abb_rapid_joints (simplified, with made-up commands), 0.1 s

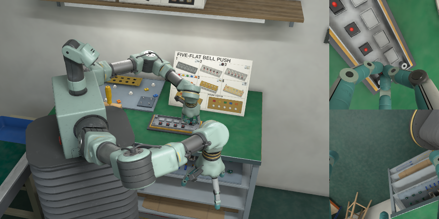R joints -16 118 19 109 -95 98 86, 383 -439 275, 0 0 -100, 0 100 0, 142, tips 0 -82 147, 71 41 147, -71 41 147. L joints 85 24 -98 90 -145 111 93, 559 165 62, 15 28 -95, 46 83 31, 4, tips 0 6 145, 11 -4 147, -12 -4 147. Torso joints 353. Base. Camera -16 -1226 1254, 24 76 -60, 95 -30 0
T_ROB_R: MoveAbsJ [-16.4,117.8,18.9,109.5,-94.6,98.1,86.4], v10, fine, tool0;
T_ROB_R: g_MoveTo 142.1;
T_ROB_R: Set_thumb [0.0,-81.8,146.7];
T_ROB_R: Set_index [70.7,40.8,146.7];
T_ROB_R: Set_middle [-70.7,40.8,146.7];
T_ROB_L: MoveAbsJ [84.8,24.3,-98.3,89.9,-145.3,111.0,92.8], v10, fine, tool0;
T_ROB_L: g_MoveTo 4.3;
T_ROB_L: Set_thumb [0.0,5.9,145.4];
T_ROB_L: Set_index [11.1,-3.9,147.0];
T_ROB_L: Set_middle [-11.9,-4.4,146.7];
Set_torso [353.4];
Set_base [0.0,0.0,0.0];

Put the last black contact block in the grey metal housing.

T_ROB_L: MoveAbsJ [83.5,24.0,-97.9,89.2,-146.0,109.9,92.7], v80, fine, tool0;
T_ROB_L: g_MoveTo 0.0;
T_ROB_L: Set_thumb [0.0,6.2,145.1];
T_ROB_L: Set_index [5.0,-2.6,144.9];
T_ROB_L: Set_middle [-5.8,-3.0,144.6];
Set_base [0.0,-0.1,0.0];
